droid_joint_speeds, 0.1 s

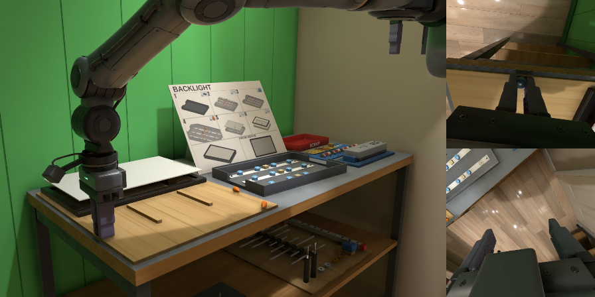R joints 149 20 -114 128 -52 42 -159, 318 -55 369, 0 0 -100, 0 -100 0, 94. L joints 92 99 -124 73 -59 8 -3, 215 738 23, 0 0 -100, 94 35 0, 16. Torso joints 603. Base. Camera -516 736 342, 93 -31 -22, -31 -95 0

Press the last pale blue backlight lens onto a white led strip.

[0.00, 0.00, 0.00, 0.00, 0.00, 0.00, -0.01, 0.00, 0.05, 0.21, 0.47, 0.34, -0.47, -0.28, 0.04, 1.00, 0.000, 0.000, 0.000, 0.00]
